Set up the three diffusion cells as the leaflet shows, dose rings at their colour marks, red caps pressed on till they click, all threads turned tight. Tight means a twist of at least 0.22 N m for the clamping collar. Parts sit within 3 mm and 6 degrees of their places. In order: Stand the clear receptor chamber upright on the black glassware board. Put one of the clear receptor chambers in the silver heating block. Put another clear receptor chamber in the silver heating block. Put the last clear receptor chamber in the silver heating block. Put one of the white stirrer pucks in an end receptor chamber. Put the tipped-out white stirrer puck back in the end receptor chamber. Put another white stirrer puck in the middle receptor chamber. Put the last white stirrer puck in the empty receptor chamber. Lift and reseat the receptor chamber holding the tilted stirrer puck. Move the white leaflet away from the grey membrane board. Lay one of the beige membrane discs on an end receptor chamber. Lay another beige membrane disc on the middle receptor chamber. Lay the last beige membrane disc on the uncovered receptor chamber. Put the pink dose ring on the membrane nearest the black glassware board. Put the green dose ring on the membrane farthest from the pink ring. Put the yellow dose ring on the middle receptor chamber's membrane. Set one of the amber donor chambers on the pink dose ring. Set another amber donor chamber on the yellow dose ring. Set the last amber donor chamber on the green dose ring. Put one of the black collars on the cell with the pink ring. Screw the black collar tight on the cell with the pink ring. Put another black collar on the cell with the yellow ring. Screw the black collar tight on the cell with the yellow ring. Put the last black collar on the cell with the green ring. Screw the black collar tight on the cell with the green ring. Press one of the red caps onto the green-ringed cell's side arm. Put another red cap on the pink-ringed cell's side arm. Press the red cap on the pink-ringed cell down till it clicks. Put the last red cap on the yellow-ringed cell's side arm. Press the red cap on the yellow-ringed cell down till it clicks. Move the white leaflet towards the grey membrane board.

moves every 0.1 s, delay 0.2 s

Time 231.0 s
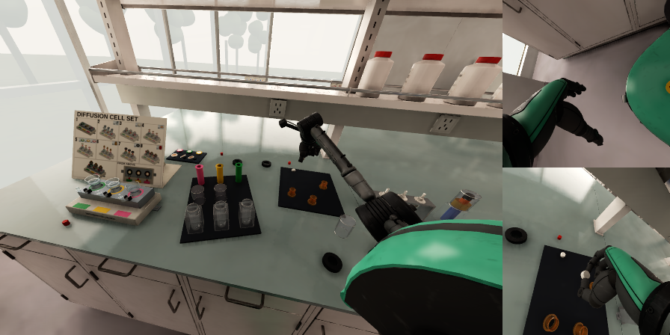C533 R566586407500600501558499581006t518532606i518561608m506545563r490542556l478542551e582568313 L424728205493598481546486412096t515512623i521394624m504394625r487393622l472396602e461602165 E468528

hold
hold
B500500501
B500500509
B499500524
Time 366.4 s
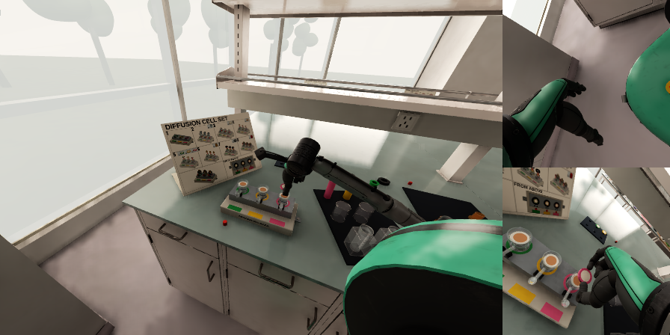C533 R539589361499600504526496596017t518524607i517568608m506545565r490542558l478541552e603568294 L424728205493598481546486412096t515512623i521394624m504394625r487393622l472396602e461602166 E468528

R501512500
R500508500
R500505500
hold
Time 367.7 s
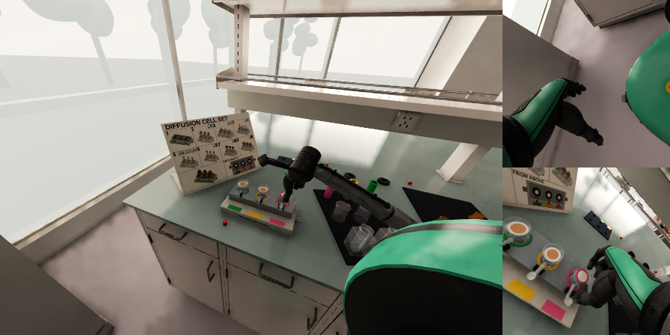C533 R540595361498600501526499597021t517522607i517570608m506545565r490541558l478541552e604570291 L424728205493598481546486412096t515512623i521394624m504394625r487393622l472396602e461602166 E468528

Rm500500506r501498504
R500496500l500500502
R500490500t500500499m500499503r500500502
R500484500r500500502
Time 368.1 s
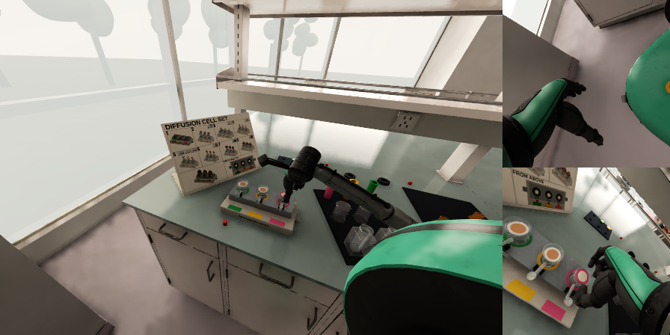C533 R540595361498600501526499597025t516519607i516574608m506544572r491539562l478540555e604570291 L424728205493598481546486412096t515512623i521394624m504394625r487393622l472396602e461602166 E468528

R500481500r499501503l501499503e500491508
R500484500
R500490500
hold
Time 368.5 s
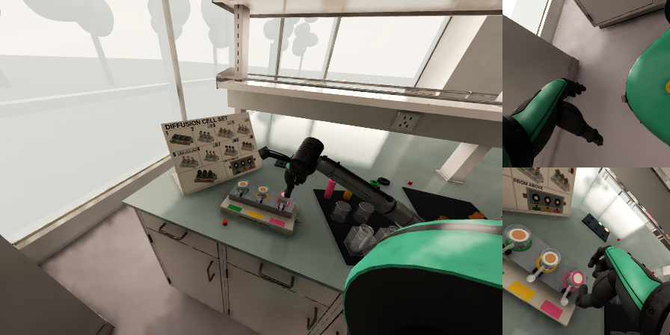C533 R540588361498600502526499596025t517519606i516575608m506543574r490540566l479539559e604567294 L424728205493598481546486412096t515512623i521394624m504394625r487393622l472396602e461602165 E468528

hold
hold
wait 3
R504487503500497500500
R509473506500495499500
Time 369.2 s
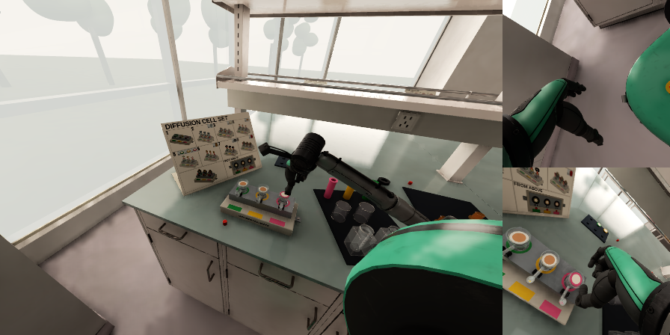C533 R540587361498600501526499597025t517519606i516575608m506543574r490540566l479539559e604567294 L424728205493598481546486412096t515512623i521394624m504394625r487393622l472396602e461602165 E468528

R521464510500493499500
R532463513500492500500
R542465513499492500500
R545469511500492499500
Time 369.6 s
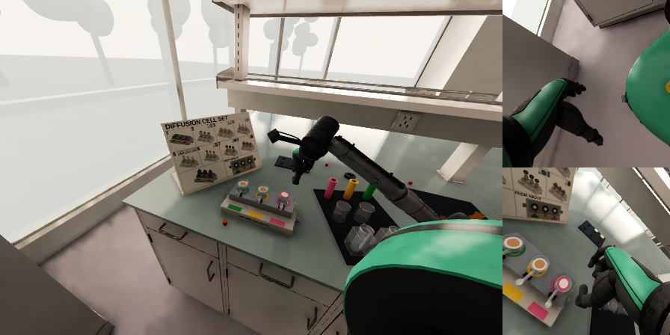C533 R548574365498600501517499599025t517519606i516575608m506543574r490540566l479539559e605565294 L424728205493598481546486412096t515512623i521394624m504394625r487393622l472396602e461602165 E468528

R538476507500493499500
R528483504500494499500
R515490502
R505496501
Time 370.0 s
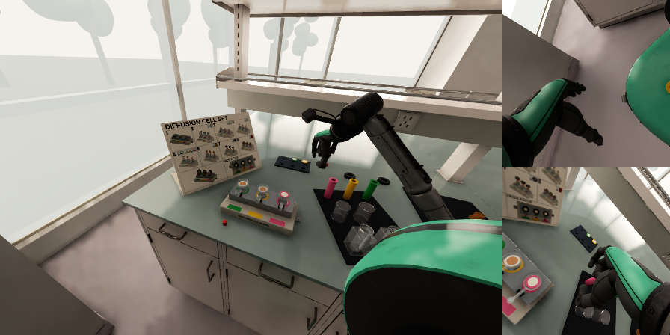C533 R562564367498600500508500600025t516519606i516575608m506543574r490540566l479539559e605567292 L424728205493598481546486412096t515512623i521394624m504394625r487393622l472396602e461602165 E468528

hold
hold
B500500501
B501498510
